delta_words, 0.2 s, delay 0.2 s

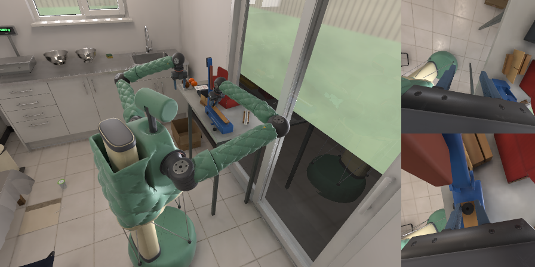R 110 784 1395, -16 93 34, 91 0 42, 29. L -144 694 1479, 1 100 -1, 93 0 37, 56. Base. Camera 885, 1 61 79, 100 -2 0

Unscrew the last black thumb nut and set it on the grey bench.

R left 6 near 6 tipaway 0 close 2 L right 5 up 1 near 2 tipaway 0 B500500500
